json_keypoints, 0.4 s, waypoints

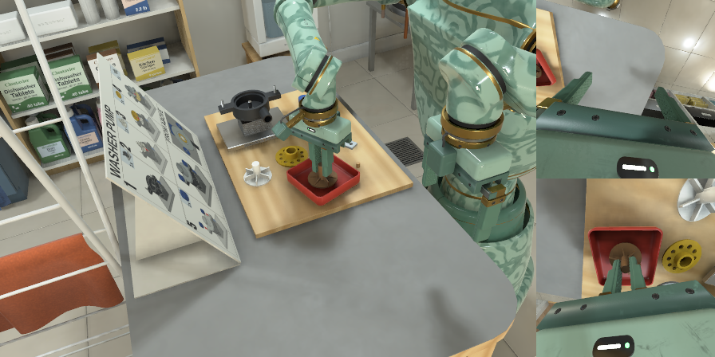R 479 83 51, -1 0 -100, 50 -86 -1, 15. L 392 365 168, 0 0 -100, 0 100 0, 110. Base. Camera 736 750 658, -16 -74 -66, -94 31 -11
{"right": {"points": [479.4, 82.9, 170.8, 469.8, 98.1, 50.9, 487.3, 68.2, 50.7]}, "left": {"points": [392.4, 365.0, 288.5, 392.2, 430.0, 168.4, 392.3, 300.0, 168.5]}, "base": [0.0, 0.0, 0.000]}

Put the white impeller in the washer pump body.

{"right": {"points": [479.1, 82.6, 165.1, 465.0, 105.0, 45.3, 491.0, 60.4, 45.0]}, "left": {"points": [392.2, 364.9, 288.6, 392.1, 429.9, 168.6, 392.2, 299.9, 168.7]}, "base": [0.0, 0.1, 0.000]}
